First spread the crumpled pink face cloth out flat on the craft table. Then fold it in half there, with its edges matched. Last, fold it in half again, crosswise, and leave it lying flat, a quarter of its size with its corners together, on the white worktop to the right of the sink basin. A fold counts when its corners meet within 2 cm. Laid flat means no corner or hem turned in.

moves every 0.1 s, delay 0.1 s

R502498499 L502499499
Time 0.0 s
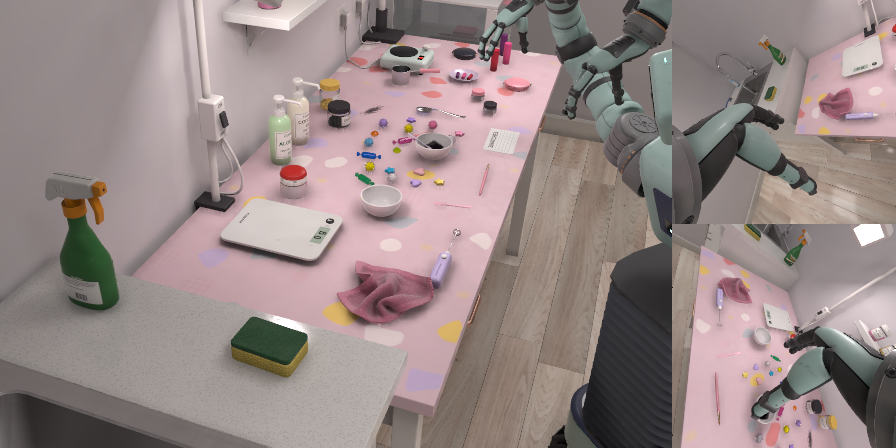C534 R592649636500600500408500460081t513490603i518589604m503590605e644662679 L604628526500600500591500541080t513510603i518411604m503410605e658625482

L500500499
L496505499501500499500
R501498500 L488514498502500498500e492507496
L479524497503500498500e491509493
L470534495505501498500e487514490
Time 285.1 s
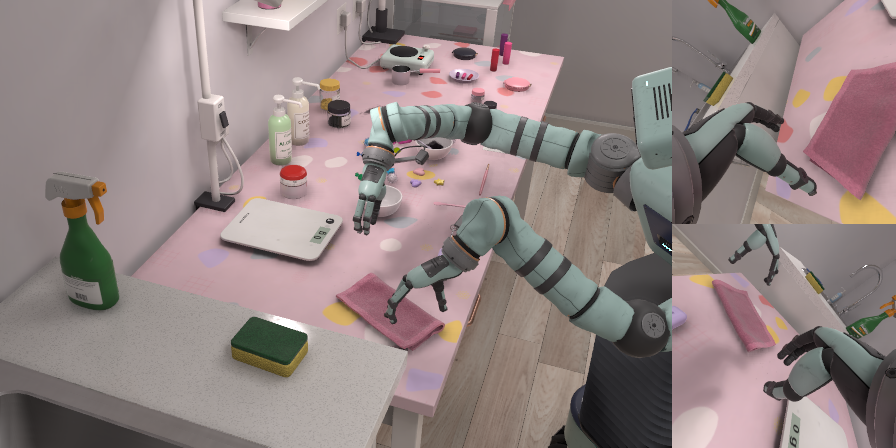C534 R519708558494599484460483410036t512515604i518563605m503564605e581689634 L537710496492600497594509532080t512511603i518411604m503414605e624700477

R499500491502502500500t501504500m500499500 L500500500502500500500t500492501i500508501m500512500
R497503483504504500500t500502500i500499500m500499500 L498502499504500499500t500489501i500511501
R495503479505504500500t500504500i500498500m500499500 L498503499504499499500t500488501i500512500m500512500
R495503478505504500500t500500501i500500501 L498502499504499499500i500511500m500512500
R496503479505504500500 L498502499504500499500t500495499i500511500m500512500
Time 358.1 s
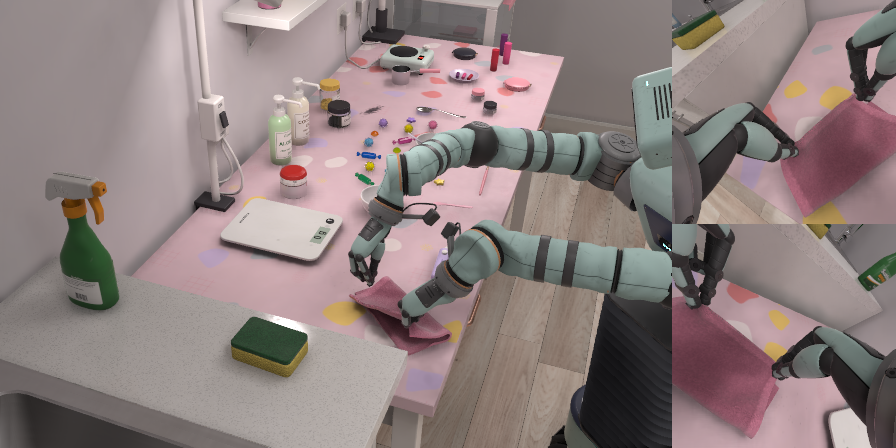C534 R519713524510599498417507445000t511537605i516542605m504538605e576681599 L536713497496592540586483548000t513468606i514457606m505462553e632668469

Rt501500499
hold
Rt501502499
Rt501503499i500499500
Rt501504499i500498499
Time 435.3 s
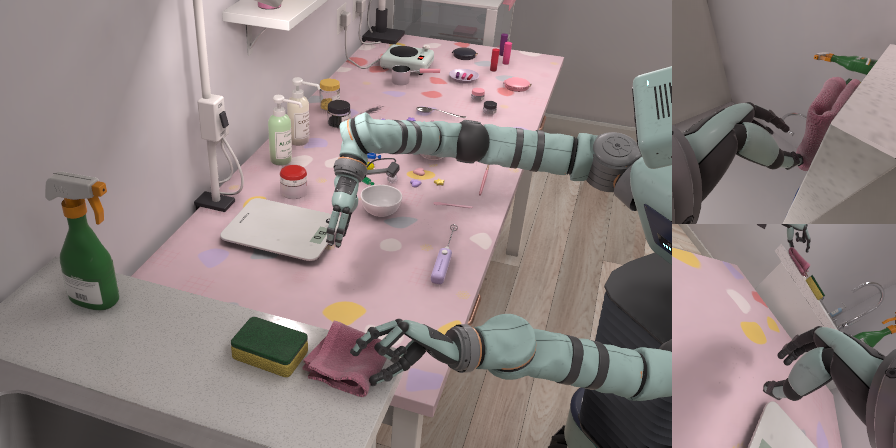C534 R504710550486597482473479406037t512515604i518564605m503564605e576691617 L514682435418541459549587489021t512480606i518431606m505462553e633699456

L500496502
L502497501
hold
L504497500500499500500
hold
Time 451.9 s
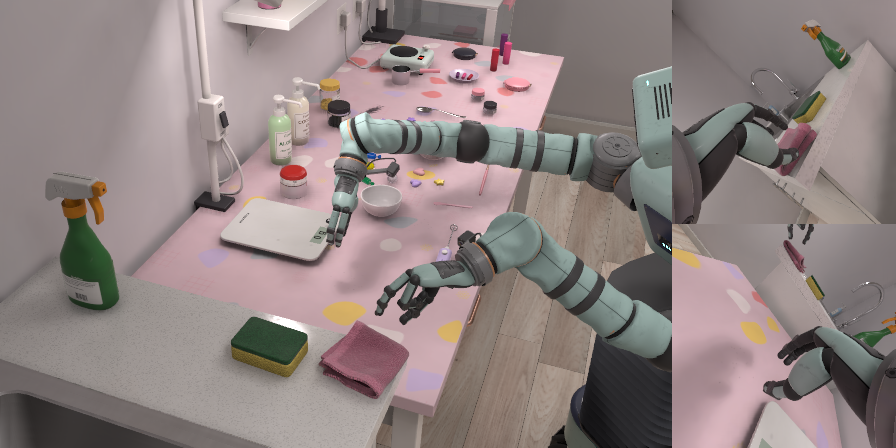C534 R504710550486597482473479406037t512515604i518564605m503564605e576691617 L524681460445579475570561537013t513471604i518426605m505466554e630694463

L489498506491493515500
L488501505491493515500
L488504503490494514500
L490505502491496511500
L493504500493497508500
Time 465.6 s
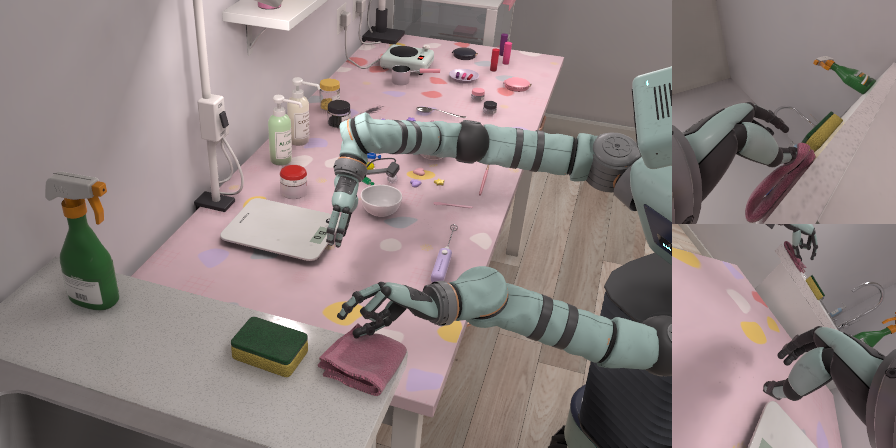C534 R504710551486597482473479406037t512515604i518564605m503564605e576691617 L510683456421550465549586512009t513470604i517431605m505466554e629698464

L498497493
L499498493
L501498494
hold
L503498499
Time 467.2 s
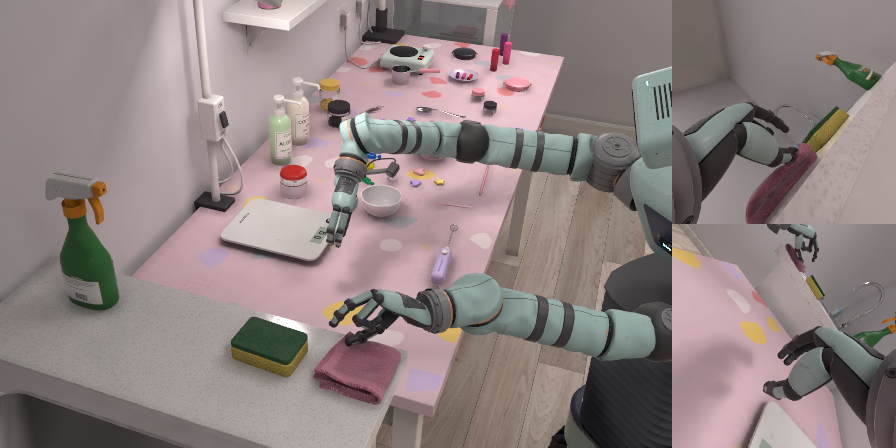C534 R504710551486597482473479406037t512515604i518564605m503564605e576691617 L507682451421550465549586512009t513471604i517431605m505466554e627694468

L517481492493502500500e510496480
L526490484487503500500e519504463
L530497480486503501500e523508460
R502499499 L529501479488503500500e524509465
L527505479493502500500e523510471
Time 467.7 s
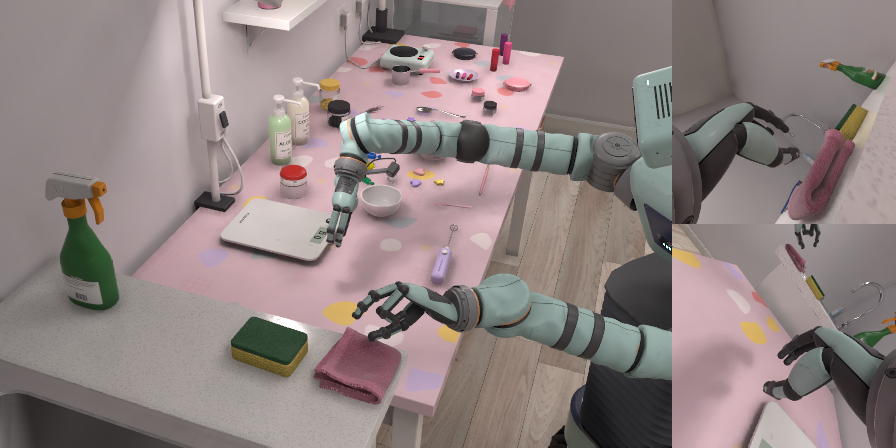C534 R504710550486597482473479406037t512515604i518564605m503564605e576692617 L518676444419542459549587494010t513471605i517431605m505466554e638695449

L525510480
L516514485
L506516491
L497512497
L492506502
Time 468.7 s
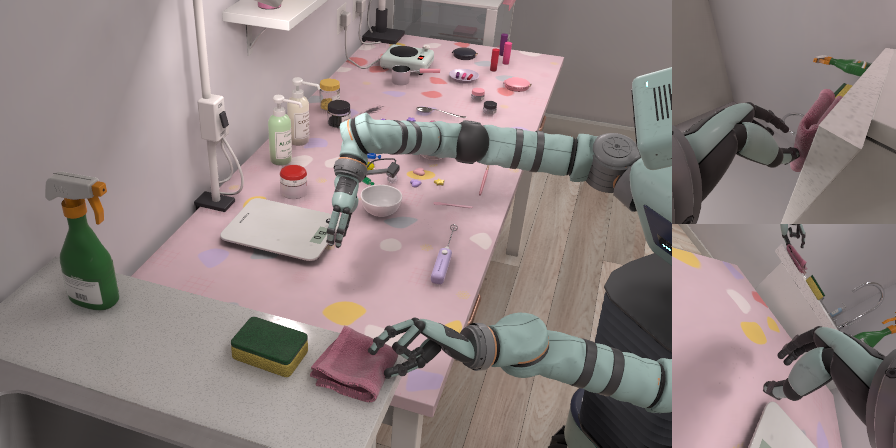C534 R504710550486597482473479406037t512515604i518564605m503564605e575692617 L520685438419541459549587490010t513471605i517431605m505466554e640701447

L495498503
L498498503
hold
hold
hold
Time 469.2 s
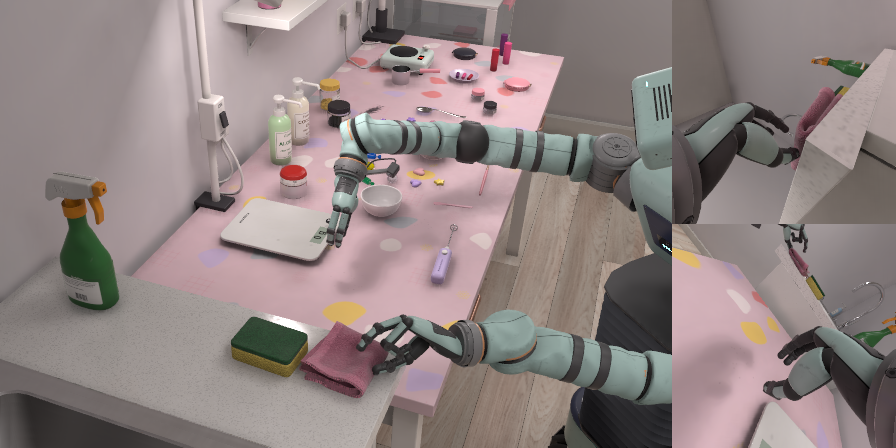C534 R504710550486597482473479406037t512515604i518564605m503564605e576692617 L516685440419541459549587490010t513471605i517431605m505466554e637700451

L505499493
L506499486
L502499486
L496499490
L494498496
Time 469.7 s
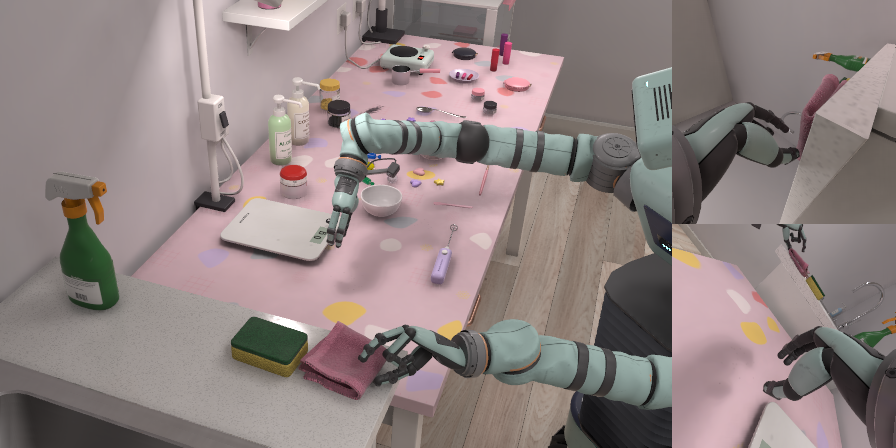C534 R504710550486597482473479406037t512515604i518564605m503564605e575692617 L516685434419541459549587490010t513471605i517431605m505466554e636700451

L495498502
L497497504
L497497504
L498497503
L498498504
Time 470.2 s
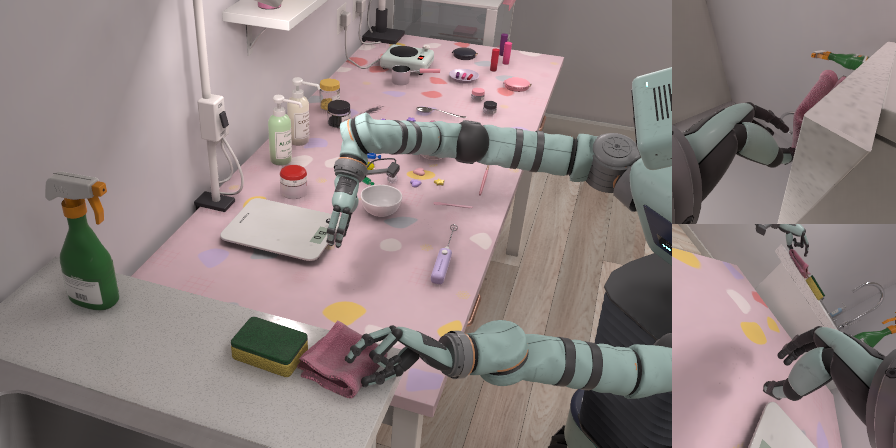C534 R504710550486597482473479406037t512515604i518564605m503564605e575692617 L512685435419541459549587490010t513471605i517431605m505466554e633699456

hold
hold
hold
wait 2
L505497502
hold
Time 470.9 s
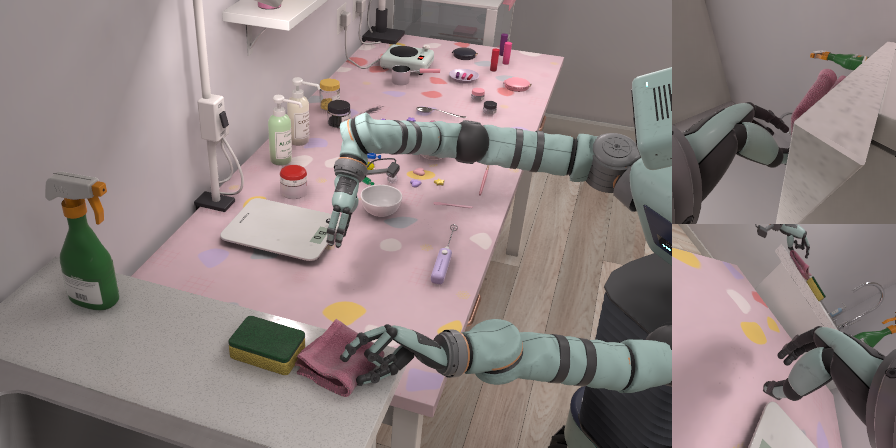C534 R504710550486597482473479406037t512515604i518564605m503564605e575692617 L511686436419541459549587490010t513471605i517431605m505466554e631698459

L505497501
hold
hold
L508497500
L512496499
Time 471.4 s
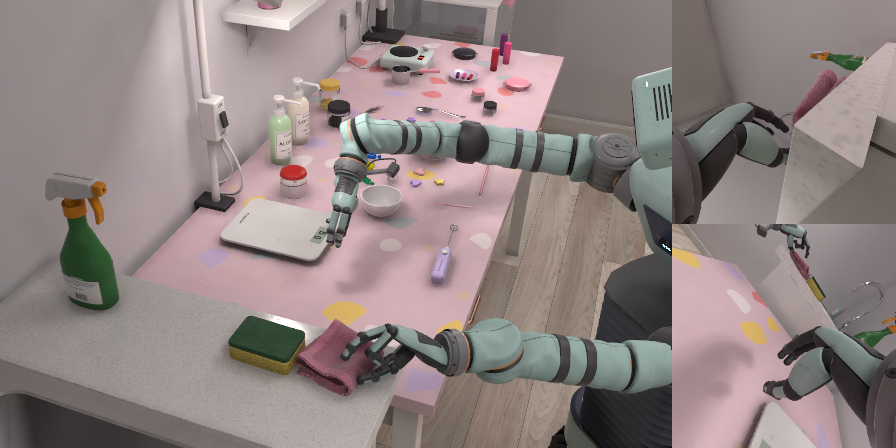C534 R504710550486597482473479406037t512515604i518564605m503564605e575692617 L511685436419541459549587490010t513471605i517431605m505466554e631698459

L519493497
L526490495
L532483497e524494470
L535476500500501499500
L536472505500503496500
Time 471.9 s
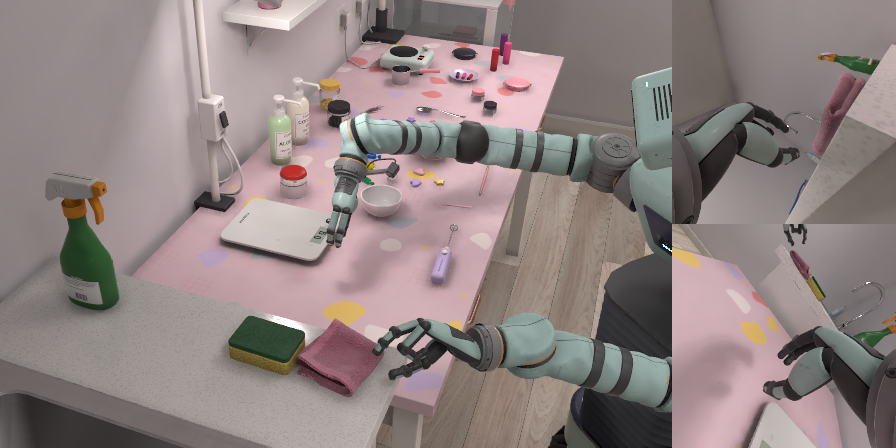C534 R504710550486597482473479406037t512515604i518564605m503564605e576691617 L526679435419541459549586490010t513471605i517431605m505466554e645696442

L534472510500504493500
L532473512500505492500
L530475512501505491500
L527477511501505492500
L522481509501504493500
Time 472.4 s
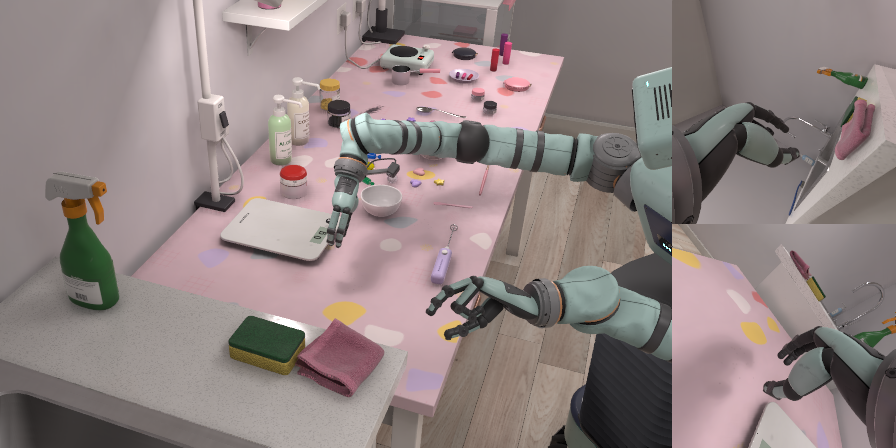C534 R504710550486597482473479406037t512515604i518564605m503564605e576691616 L541667440422552465559579486010t513471605i517431605m505466554e657683434

L513489505
L505495502500501499500e501494501
hold
L501498500
hold
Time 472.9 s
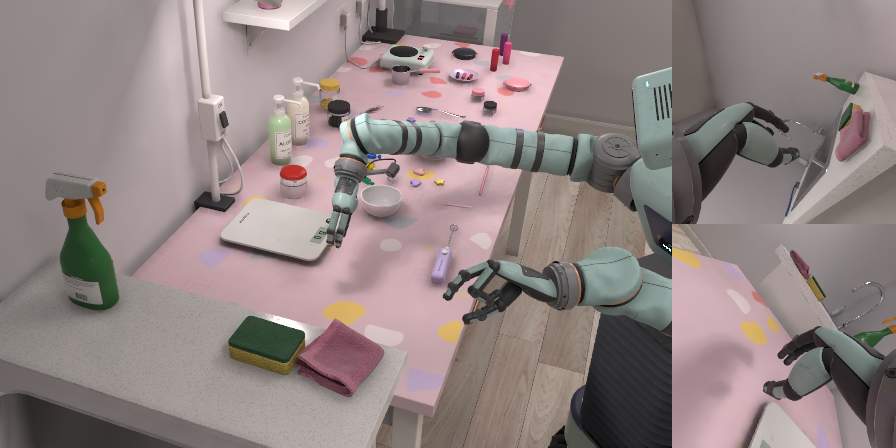C534 R504710550486597482473479406037t512515604i518564605m503564605e575692616 L545664442424556467562577484010t513471605i517431605m505466554e663676432

hold
hold
hold
hold
hold
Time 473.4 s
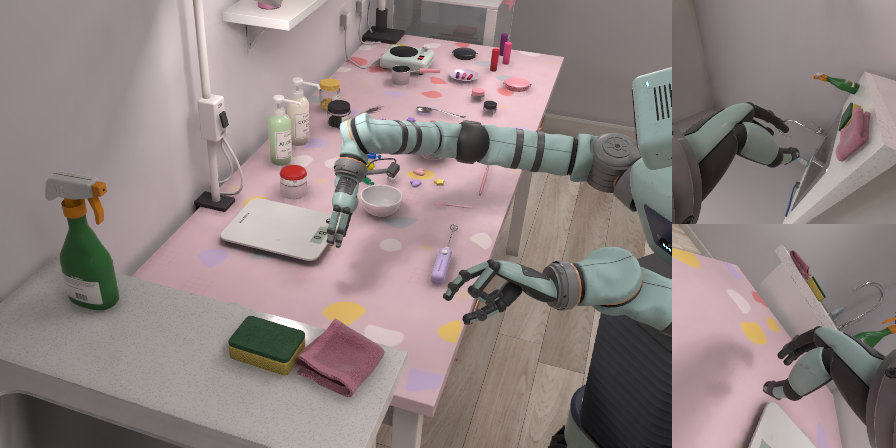C534 R504710550486597482473479406037t512515604i518564605m503564605e575692616 L545664442424556467562577484010t513471605i517431605m505466554e663676432

hold
hold
hold
hold
hold
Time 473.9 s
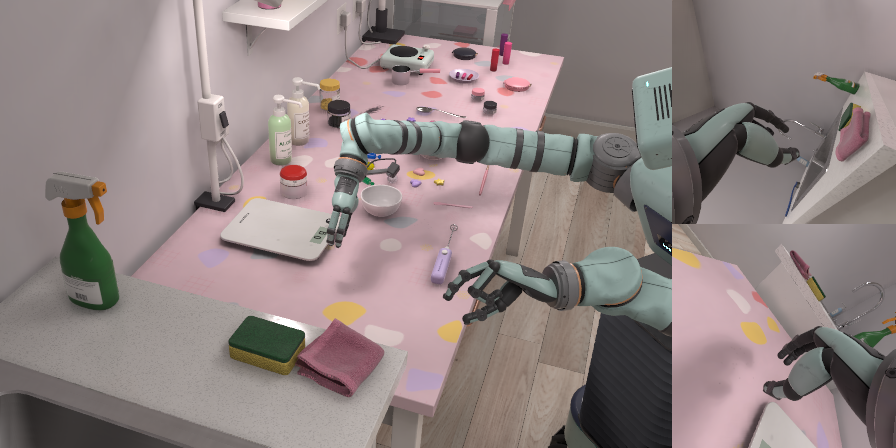C534 R504710550486597482473479406037t512515604i518564605m503564605e575692616 L545664442424556467562577484010t513471605i517431605m505466554e663676432

done
